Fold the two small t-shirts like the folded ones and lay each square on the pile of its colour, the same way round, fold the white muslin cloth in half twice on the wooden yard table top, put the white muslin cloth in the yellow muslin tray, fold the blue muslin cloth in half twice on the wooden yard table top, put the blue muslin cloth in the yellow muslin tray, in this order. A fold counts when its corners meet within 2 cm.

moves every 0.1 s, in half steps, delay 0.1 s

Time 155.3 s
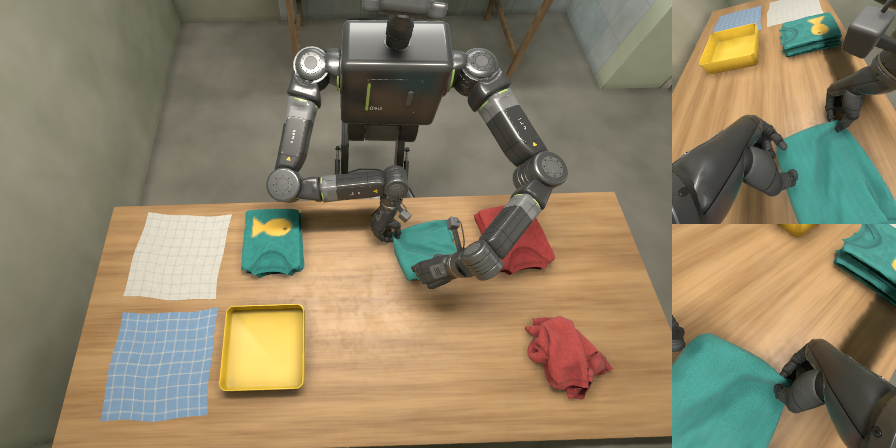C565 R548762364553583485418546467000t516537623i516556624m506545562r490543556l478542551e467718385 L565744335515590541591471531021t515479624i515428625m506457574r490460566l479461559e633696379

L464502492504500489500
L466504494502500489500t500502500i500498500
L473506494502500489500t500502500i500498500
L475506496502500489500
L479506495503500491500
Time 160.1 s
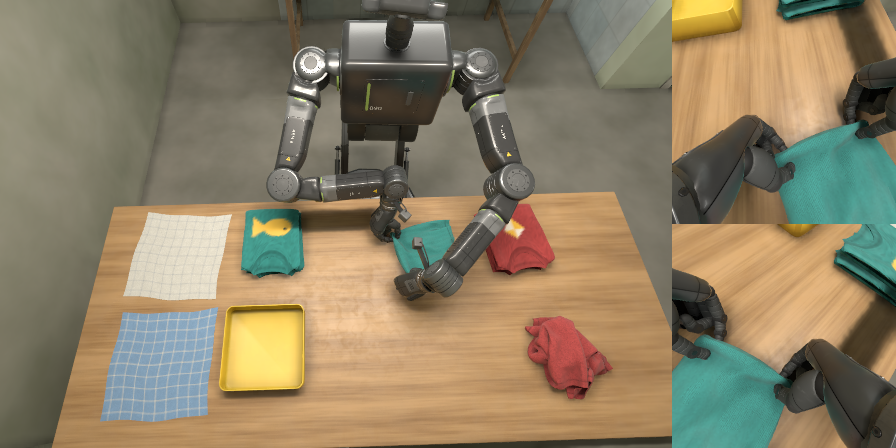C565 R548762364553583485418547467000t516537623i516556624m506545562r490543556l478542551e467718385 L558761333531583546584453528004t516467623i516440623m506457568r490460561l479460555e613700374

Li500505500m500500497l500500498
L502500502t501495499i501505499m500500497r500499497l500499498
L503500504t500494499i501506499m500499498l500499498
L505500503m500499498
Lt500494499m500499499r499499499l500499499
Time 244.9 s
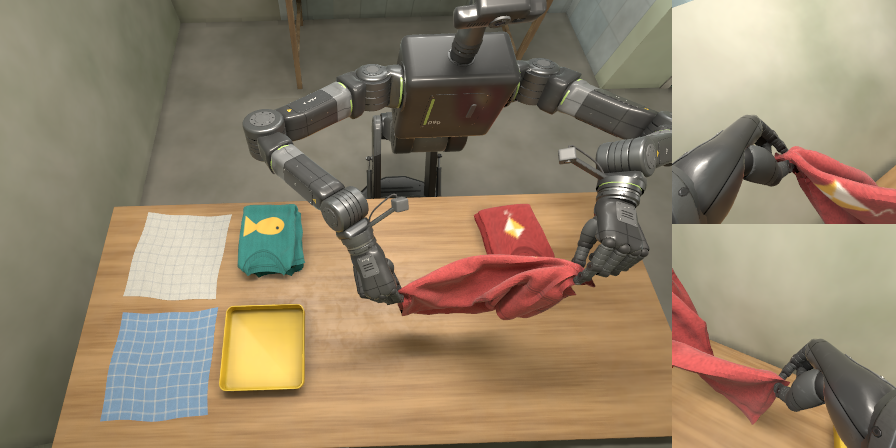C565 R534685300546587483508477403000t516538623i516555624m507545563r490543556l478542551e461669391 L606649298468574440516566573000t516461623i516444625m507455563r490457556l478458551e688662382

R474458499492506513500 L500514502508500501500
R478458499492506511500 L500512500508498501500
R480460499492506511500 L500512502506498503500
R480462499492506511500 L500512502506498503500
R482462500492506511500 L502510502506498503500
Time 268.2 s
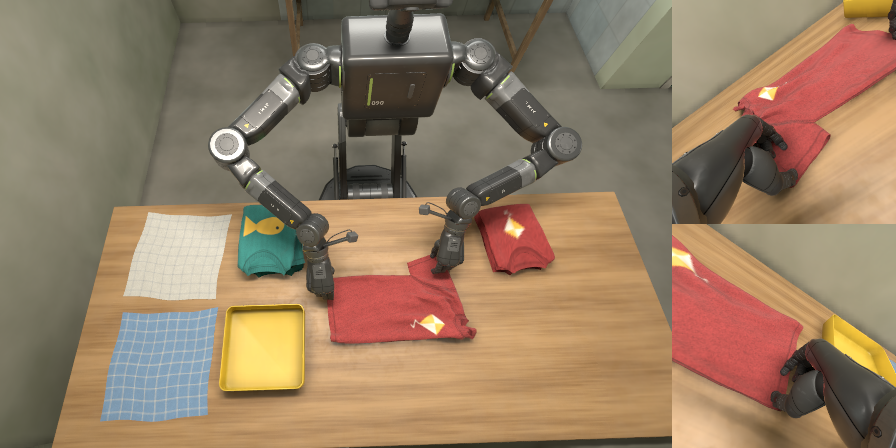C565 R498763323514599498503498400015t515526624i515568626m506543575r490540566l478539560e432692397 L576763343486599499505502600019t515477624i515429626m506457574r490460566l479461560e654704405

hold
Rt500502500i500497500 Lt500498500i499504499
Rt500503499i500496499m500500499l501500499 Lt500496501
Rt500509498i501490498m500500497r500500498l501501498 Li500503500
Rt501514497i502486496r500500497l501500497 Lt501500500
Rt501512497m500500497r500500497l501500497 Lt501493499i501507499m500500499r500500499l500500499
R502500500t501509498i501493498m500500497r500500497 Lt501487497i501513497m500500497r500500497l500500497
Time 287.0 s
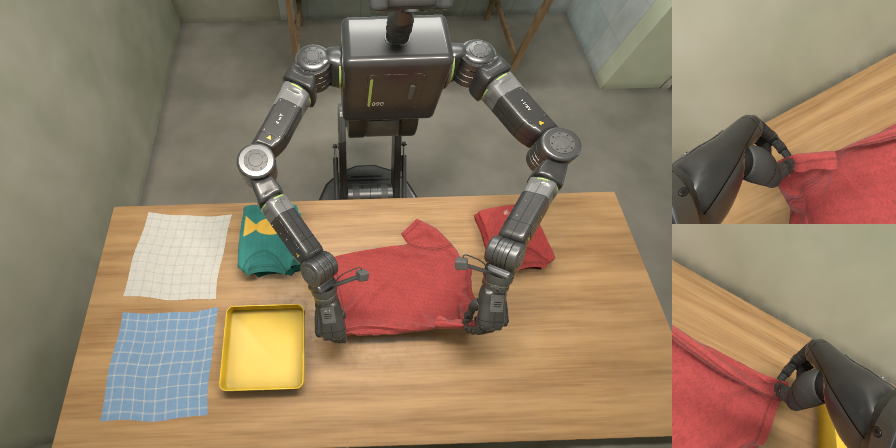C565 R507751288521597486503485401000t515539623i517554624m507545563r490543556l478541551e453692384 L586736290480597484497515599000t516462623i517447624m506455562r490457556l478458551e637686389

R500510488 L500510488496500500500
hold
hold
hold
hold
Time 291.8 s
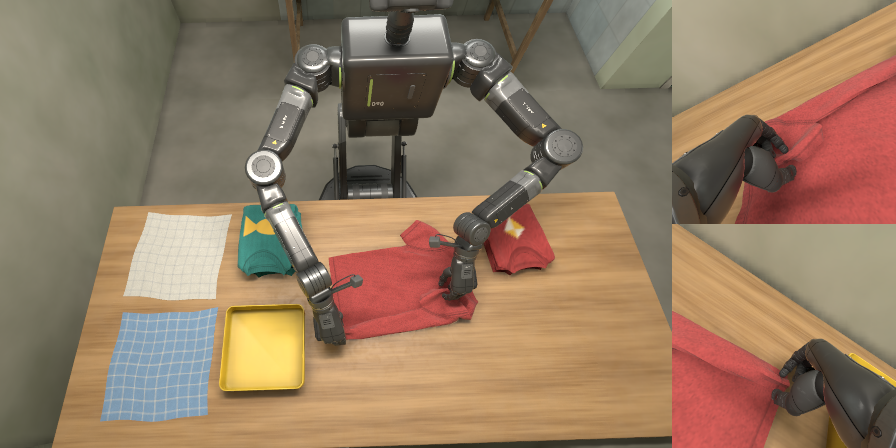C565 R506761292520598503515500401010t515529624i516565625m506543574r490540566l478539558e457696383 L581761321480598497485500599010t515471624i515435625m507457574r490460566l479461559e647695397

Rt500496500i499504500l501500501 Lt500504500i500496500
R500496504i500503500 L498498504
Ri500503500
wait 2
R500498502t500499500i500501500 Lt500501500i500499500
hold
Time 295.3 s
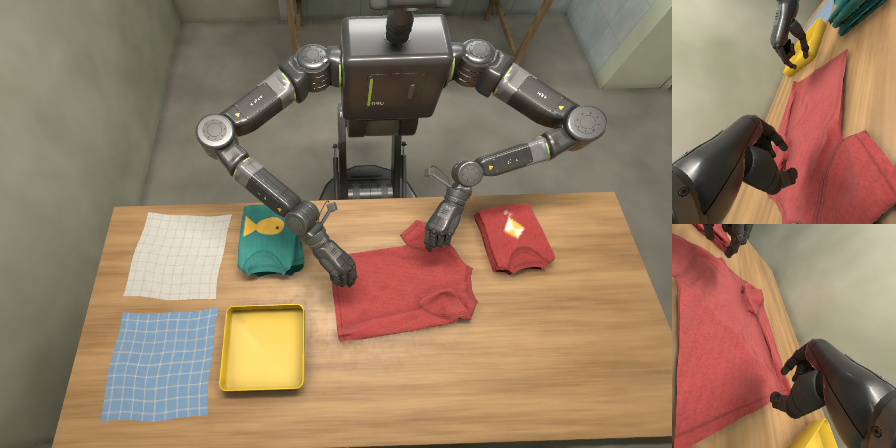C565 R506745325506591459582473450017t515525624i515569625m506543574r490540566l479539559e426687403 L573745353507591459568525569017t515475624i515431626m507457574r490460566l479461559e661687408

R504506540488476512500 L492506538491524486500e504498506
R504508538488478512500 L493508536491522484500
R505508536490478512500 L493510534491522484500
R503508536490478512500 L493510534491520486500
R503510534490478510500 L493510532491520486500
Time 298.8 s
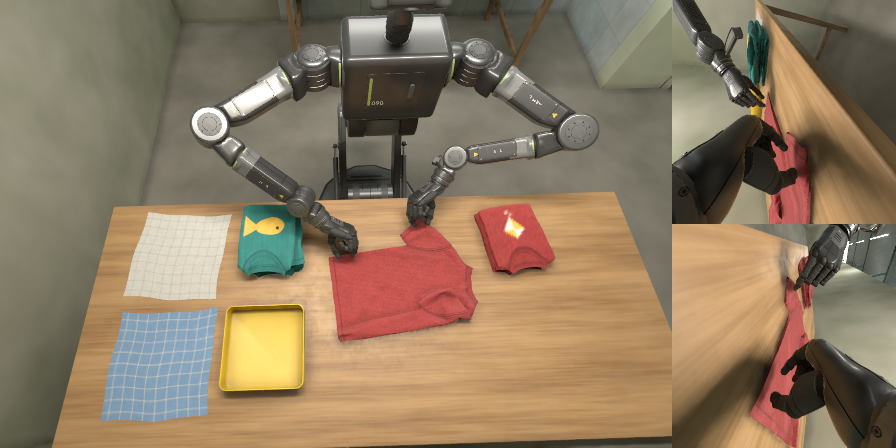C565 R509759348511577437599495512017t515525624i515569625m506543574r490540566l479539559e421684409 L569759375510573433599502517016t515475624i515431626m507457574r490460566l479461559e661692409

R500516500 L502514502
R500512500 L500512502
R500510502 L500510500
R500508502 L500508500
R500506502 L500506502
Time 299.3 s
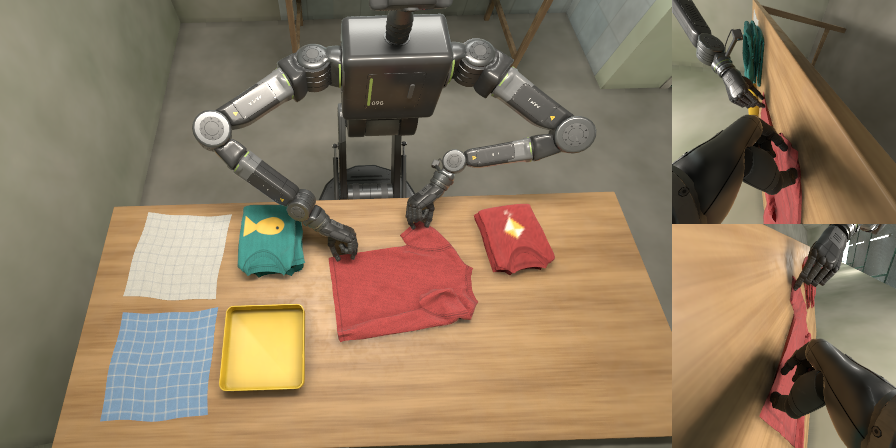C565 R509763348512577437599495512017t515525624i515569625m506543574r490540566l479539559e422687408 L569763375509573432599502516016t515475624i515431626m507457574r490460566l479461559e660695410

R500504500 L500504502
R500504500500500502500
Rt501499500 Lt501499500
L500502500
Lt502499500
Li499500500
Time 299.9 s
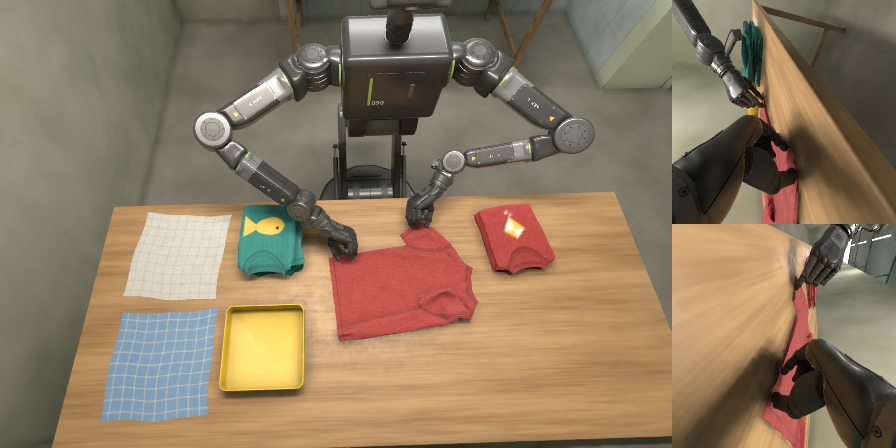C565 R509763348511577437599496512017t514525624i515570625m506543574r490540566l479539559e422688408 L569764375509573432599502516016t514475624i515431625m507457574r490460566l479461559e660696410

Rt502499501
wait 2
Rt502502500i500497500 Lt502497500i500503500
Rt502505499i501495499m500500499r500500499 Li501505499
Rt502510498i502490498m500500497r500500497l500500498 Lt502491498i502509498m500500498r500500498l500500499
R500502500t502514497i502487497m500500497 Lt502487497i502513497m500500497r500500497l501500497
Rm500500497r500500497l501500497 Lm500500497
Rm500500497r500500497 Lt502493498i501507498m500500497r500500497l501499497
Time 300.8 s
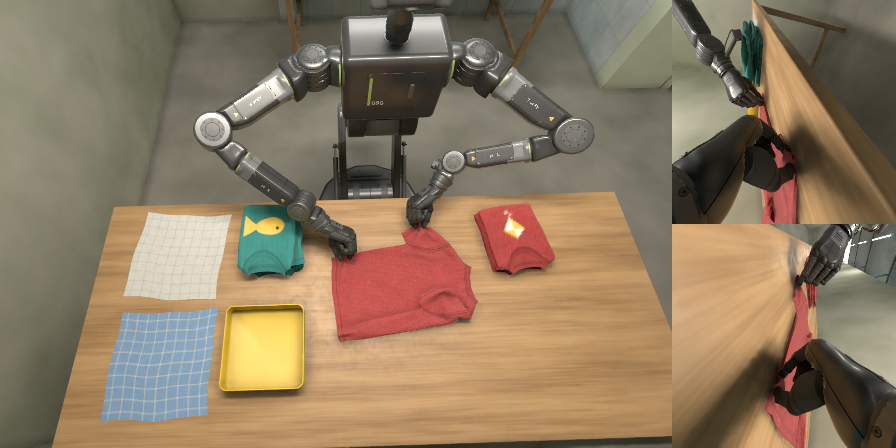C565 R509764348511577437599495512001t515535622i516559623m506543571r490540564l479539557e422688408 L569764375509573432599502516001t515465622i516442623m507457572r490460564l479461557e660696410

Rt501504499m500500497r500500497l501501498 Li501504499m500500497r500500497
Rt501504499i500496499m500500497r500500497l500500498 Lt501496499i501505498m500500497l500500498
Rt501505499i500495499m500500497r500500497l500500498 Lm500500497r500500497l500500498
Rt501505499i501494499m500500497l500500498 Lt501495499m500500497l500500498
Rt501506499m500500497r500501497l500501498 Li501505499m500500497r500499497l500499498
Ri501493498m500500497l500501498 Lm500500497l500499498
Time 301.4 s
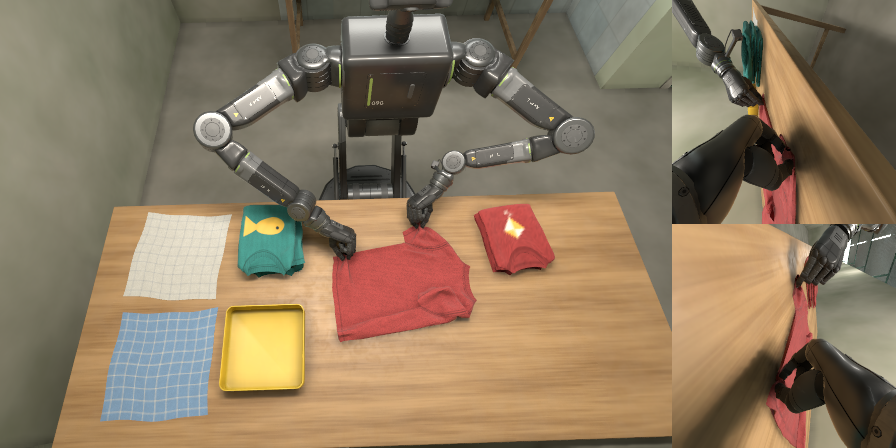C565 R509764348511577437599495512000t515539622i516556624m506543566r490540559l479540554e422688408 L569764375509573432599502516000t515462622i517444623m507456567r490460559l479460553e660696410

Rt501506499m500501498 Lt501495499i501506498m500500497r500499498
Rt501507498i501493498r500501499l500501499 Li501507498m500499498r500499499l500499499
Ri501492498m500501499l500501499 Lt501494499l500499499
Rm500501499r499501499 Lr499499499
Rt501508498r499501499 L502500500t501493498i501507498r499499499
Ri501491497r500502499 Li501508498
Lt501493498r500499499
Rt501509497i502490497r500501500 Li501509497
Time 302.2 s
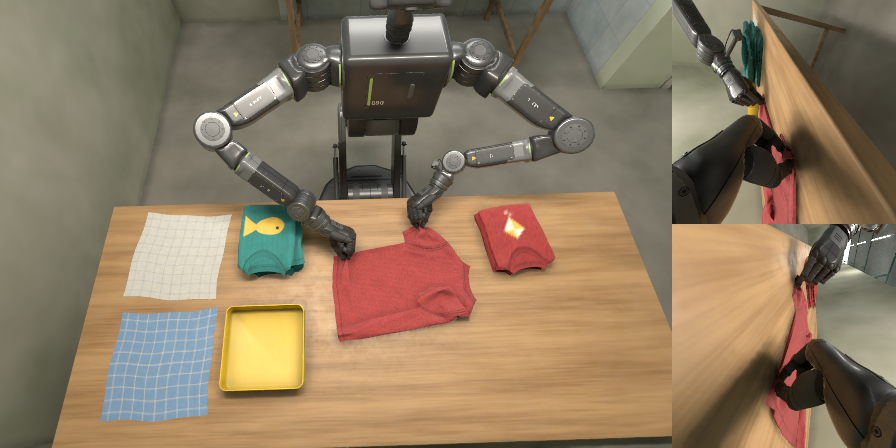C565 R509763348511577437599495512000t515540623i516556624m507545562r490543556l478542551e422688408 L569764375509573432599502516000t515462623i516444624m507455563r490458556l478458551e660696410

Lt501492498
hold
R500502500500500500500
Rt501510497i501490496 Lt502491497i502510496
Li502510497
hold
Lt501491497
Ri502489496
Lt501490497i501510496
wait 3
Re498510504
Re496516508
Re493526514
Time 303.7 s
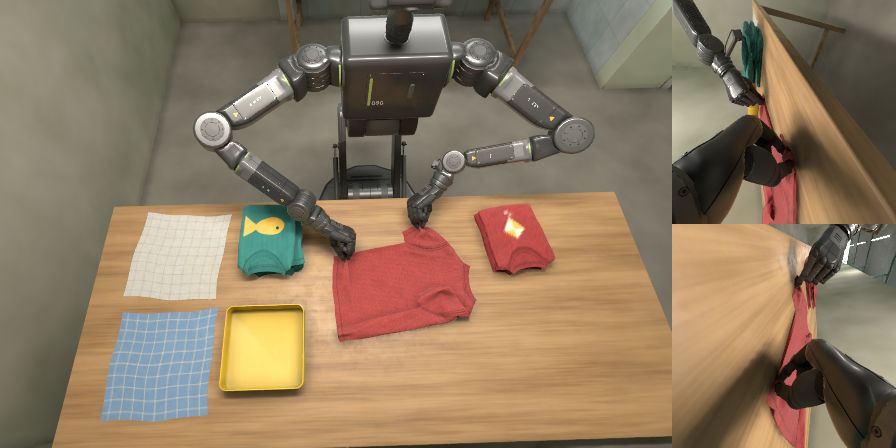C565 R509763348511576437599495512000t515540623i516556625m507545562r490543556l478542551e421689408 L569764375509573432599502516000t515462623i516445625m507455563r490457556l478458551e660696410

Re493530516
Re493530516
Re495530516
Re495534518
Re497538520
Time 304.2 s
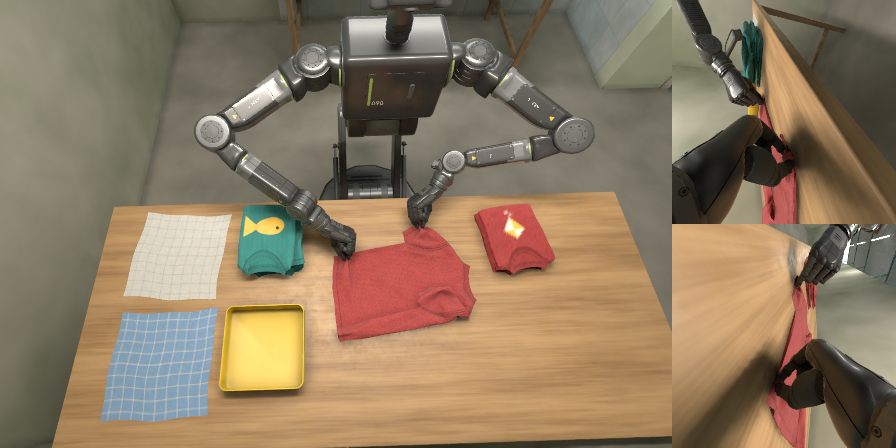C565 R509763348511577437599495512000t515540623i516556625m507545562r490543556l478542551e420695412 L569764375509573432599502516000t515462623i516445625m507455563r490457556l478458551e660696410

Re497538520
Re499538520
Re501540520
R500500500e501532516 L502498498
R500496498502500500500e502516508 L502488496502500500500e500480494
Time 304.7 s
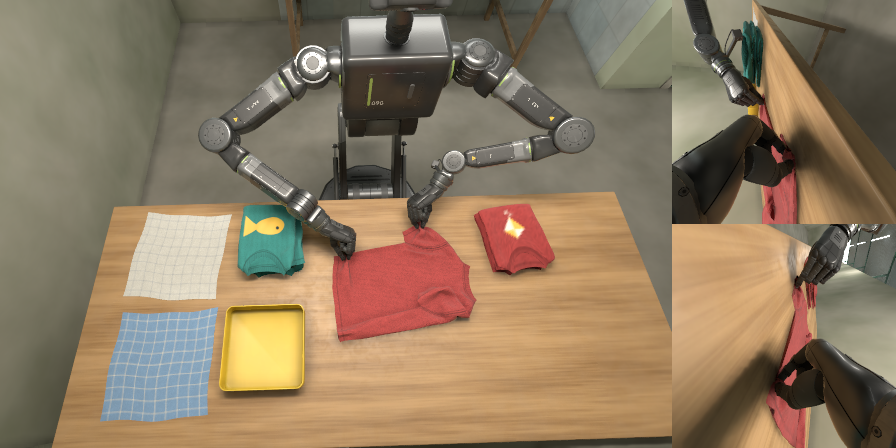C565 R509763348511577437599495512000t515540623i516556625m507545562r490543556l478542551e420705417 L569764375509573432599502516000t515462623i516445625m507455563r490457556l478458551e660696410

R500490496504500502500 L502476492506500500500
R500482492508500502500t501508497i501491497 L502462488508502500500
R500476492512500502500t501504499i501495499 L505452482512500500500
R500472490516500505500t501503499i501496499m500500501r500500501l500500501 L507444472516500503500
R503470486520500505500m500499502 L507442464520500503500
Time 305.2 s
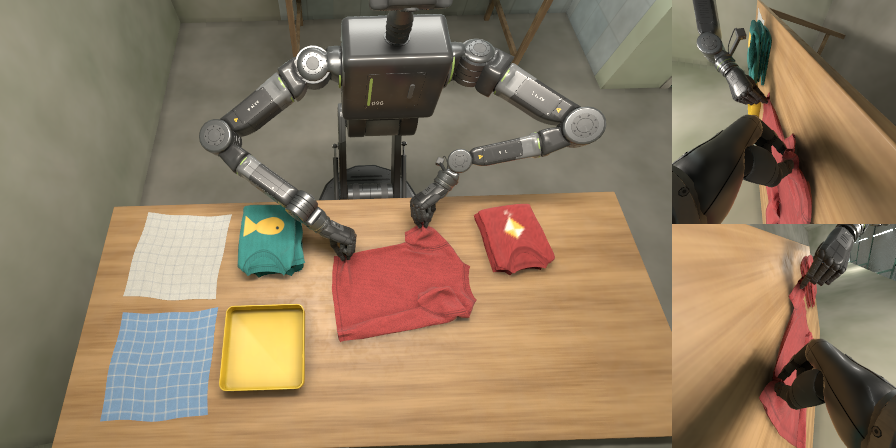C565 R509760347510581442599496511000t515540624i516555625m507545562r490543556l478542551e420705416 L570755372508578438599502516000t515462623i516445625m507455563r490457556l478458551e661686409

R505472482522502505500t500504499m500499503r500499502l501499502 L510442458524498503500
R505476482524504505500 L508446454528496505500
R503482484524504505500 L506456456526494505500e482428495
R503484486520504503500 L506464460522494505500e480444495
R502488490516504503500 L505474470518496503500e478452493
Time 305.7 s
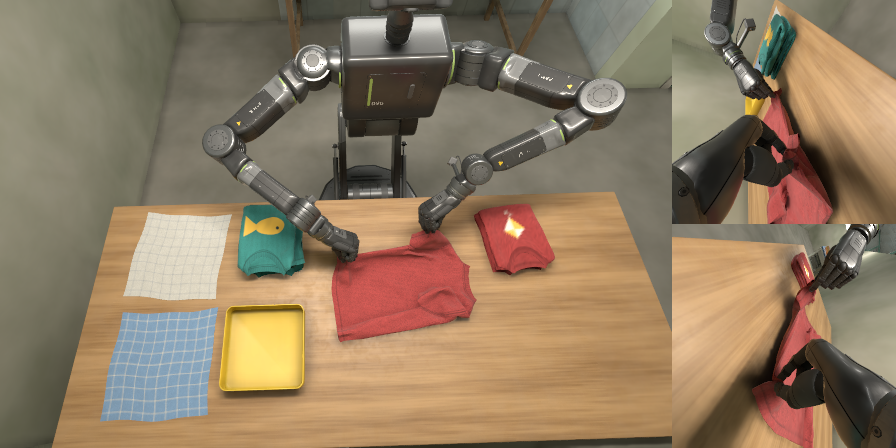C565 R509755343505592460600498509000t515540624i517555625m507544565r490542558l479541553e425703409 L572743361507590456598502519000t515462623i516445625m507455563r490457556l478458551e658664408

R502492494510502502500 L505482480512496502500
hold
R502498502 L500498500
hold
L500498502
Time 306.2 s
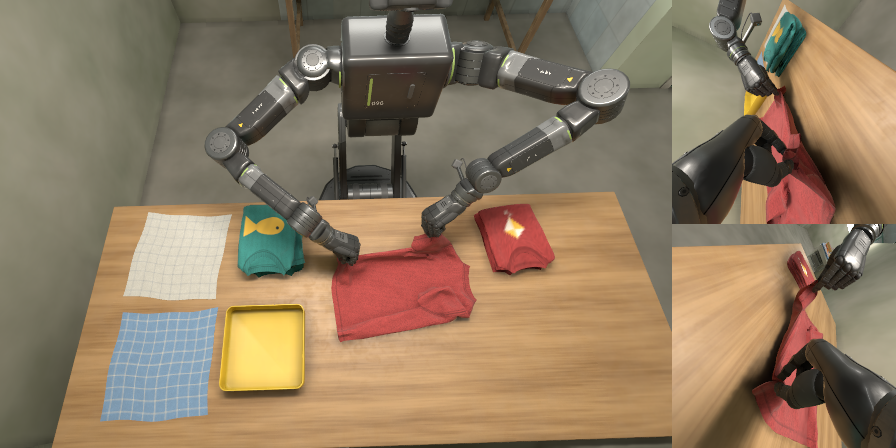C565 R510754342504594466600499507000t515540624i517555625m507544565r490542558l479541553e427702405 L572740357506593463598502521000t515462623i516445625m507455563r490457556l478458551e655657407

hold
B507501500
B520502500
B532504500
B537505499
B532504499
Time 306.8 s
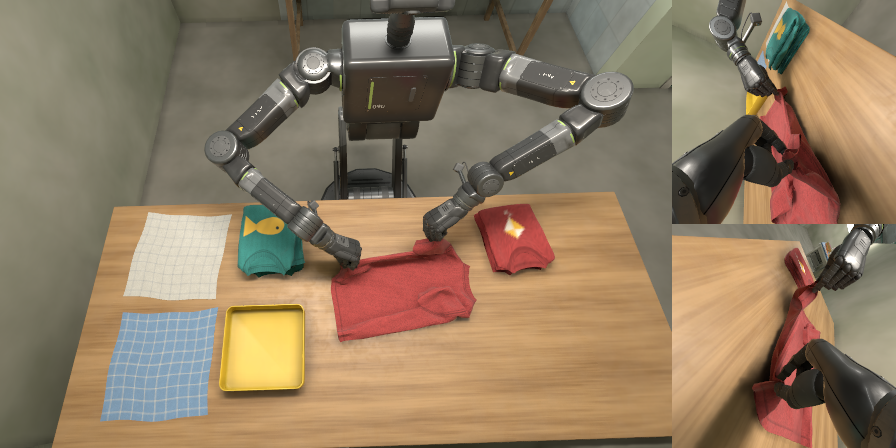C565 R511753335504594465600499507000t515540624i517555625m507544565r490542558l479541553e428702398 L573739351506592462598502521000t515462623i516445625m507455563r490457556l478458551e656657399

B520502500
hold
hold
hold
hold
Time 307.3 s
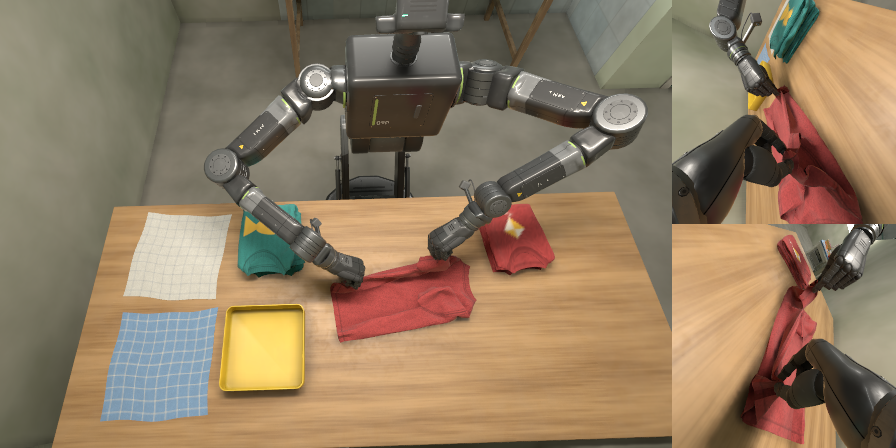C565 R512753326504594465600499507000t515540624i517555625m507544565r490542558l479541553e429701389 L575740341506593463598502521000t515462623i516445625m507455563r490457556l478458551e658657391

hold
hold
R500498500
hold
hold
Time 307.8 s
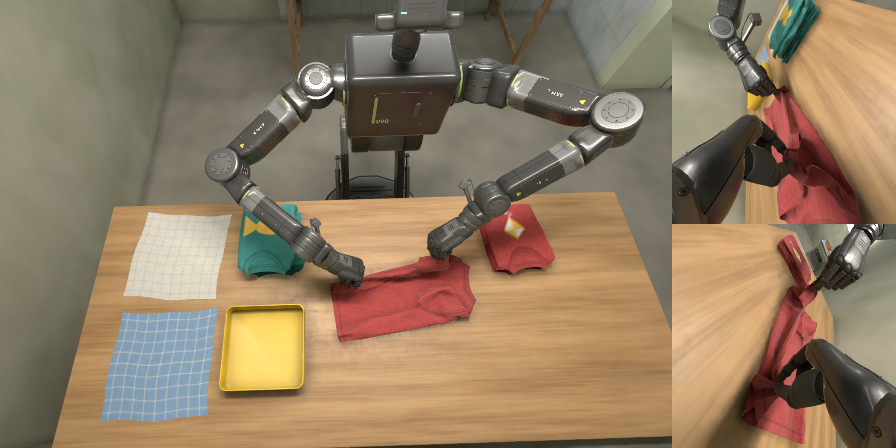C565 R512754325504594466600499507000t515540624i517555625m507544565r490542558l479541553e430702389 L575740340506593463598502521000t515462623i516445625m507455563r490457556l478458551e658657390

hold
hold
R502498498504500500500 L502500496504500500500
R502498498508500500500 L502498490510500500500e488486494
R500496496512502502500 L503498484514498501500
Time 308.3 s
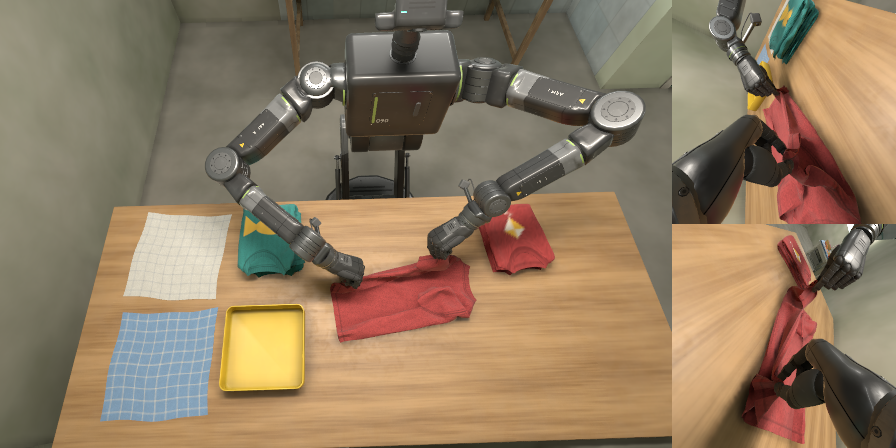C565 R512754325504594467600499507000t515540624i517555625m507544565r490542558l479541553e430702389 L575740341506593464598501521000t515462623i516445625m507455563r490457556l478458551e657656390

R500498494516502503500 L503498480514498503500
R502498492520502503500 L505498472518496505500e492512488
R502498492524502503500 L507502468524496505500e505542486
R504498488528502503500 L510504462528496505500e505558482
R503500486532504503500 L510506456532496507500e493560474
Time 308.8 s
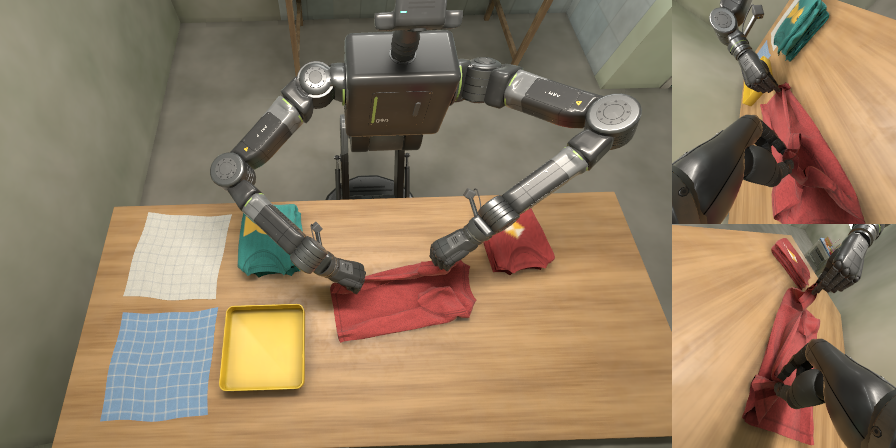C565 R512754324502598482600499505000t515540624i517555625m507544565r490542558l479541553e435701384 L576741334505598479597500523000t515462623i516445625m507455563r490457556l478458551e654658387

R503502484536504503500 L510510452534496509500
R503504484536504503500 L508516450534496509500
R503504484534504501500 L508524448534494509500
R500508488532506501500 L508534452532494509500
R500508488530504501500 L508536458528496509500
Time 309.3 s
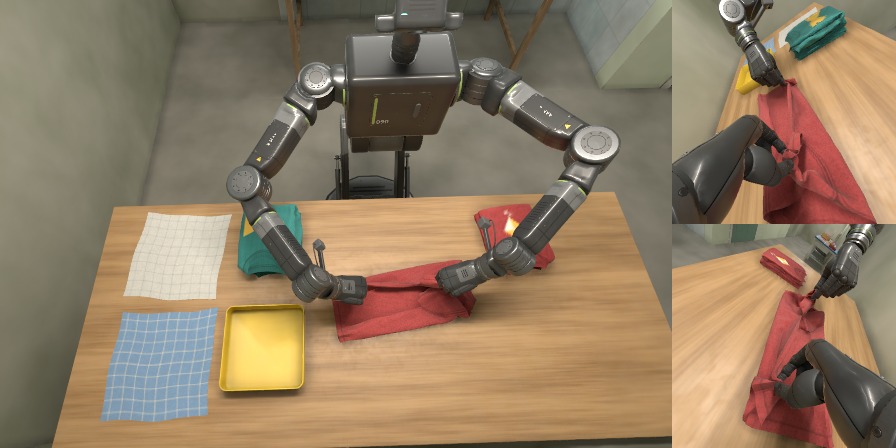C565 R513755320500599514600500502000t515540624i517555625m507544565r490542558l479541553e447702374 L578745322498599510596499527000t515462623i516445625m507455563r490457556l478458551e649673379

R502508490526502501500 L507534464524498507500
R502508492522500501500 L505530474520498507500
R500508494516500501500 L503526482516498505500
R500508496512500500500 L502522488512500502500e461542486
R500506498510500500500 L502518492508500502500
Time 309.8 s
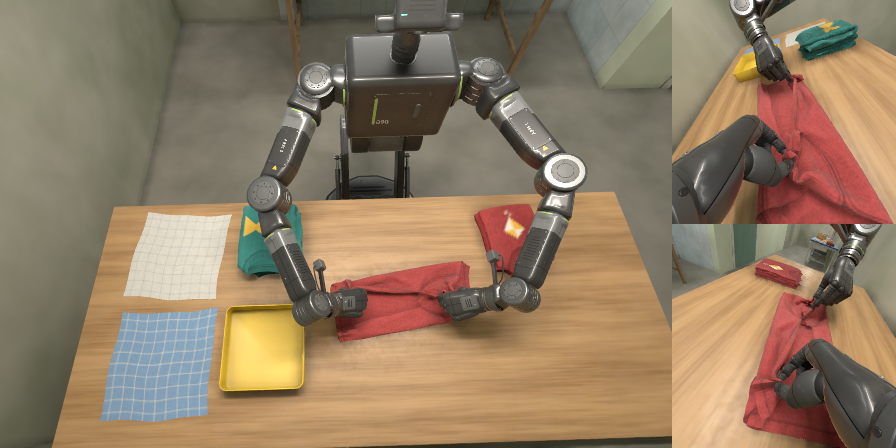C565 R513758318500593536600500500000t515540624i517555625m507544565r490542558l479541553e460704368 L579754314490594532596500529000t515462623i516445625m507455563r490457556l478458551e637687371

R502504500 L502512496
L500504500502500500500
R500498502
R498498502500500500500
hold
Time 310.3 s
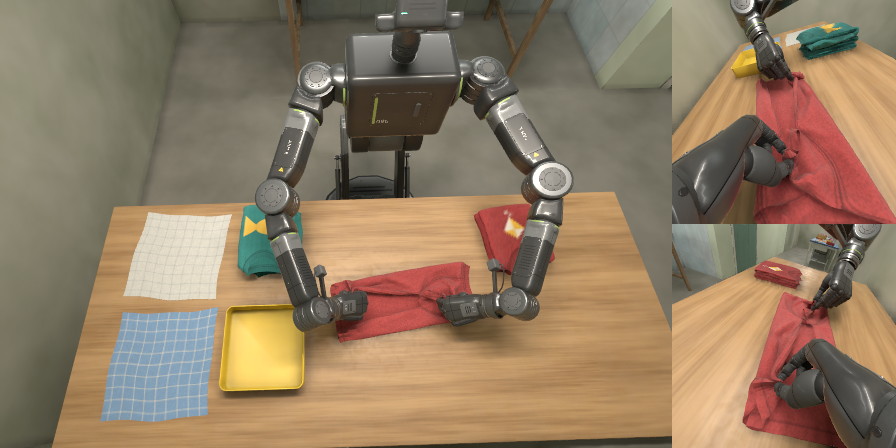C565 R513759318500592540600500500000t515540624i517555625m507544565r490542558l479541553e464704366 L579757313489593536596500529000t515462623i516445625m507455563r490457556l478458551e632692370

hold
L500500506
R498500500m500500501r500500501 L500502510
R496502500t500502499i500497499m500500502r500500502l500500502 L500504510t501493498i501507498m500500502r500501502l500501501
Rt500498500i499501500m500499505r500499505l501499504 L500502508t501501500i500499500m499500504r500502506l501502505
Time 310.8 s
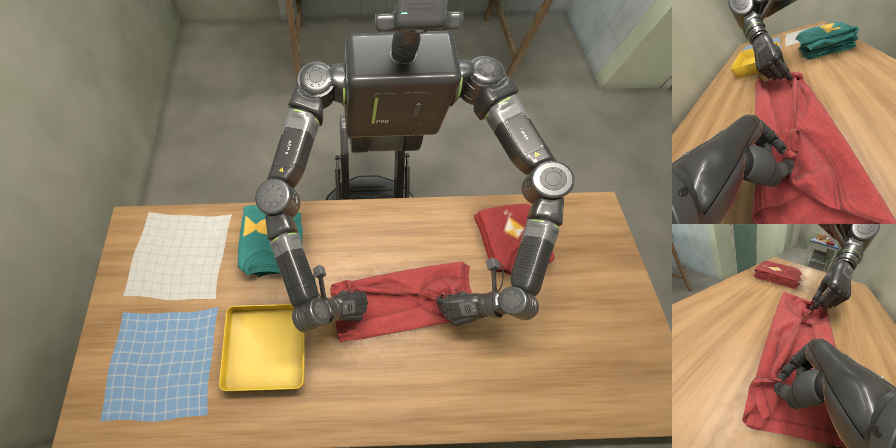C565 R513759317500591540600500500000t515540624i517555625m507544566r490542558l479541553e465704366 L579757314489593536596500529000t515462623i516445625m507455563r490457556l478458551e633692370

R496500502t500495500i499504500m500500504r500500504l500499503 Lt500505501i499495501m499500507r500503507l501503506
R496498502t500495501r500500503 L500500502t500506501i499495501m500501505r500501507l501502506
R496498502t500493500i499508500m500500502r500500502l500500502 Lt500508501i499492500m500500503
R494498500t500496500i499505500m500500502 Lt500503500i500497500m500500502r500500502l500500503
R494498500t500493500i499507500m500500502r500500502 Lt500506500i499494500m500500502r500500502
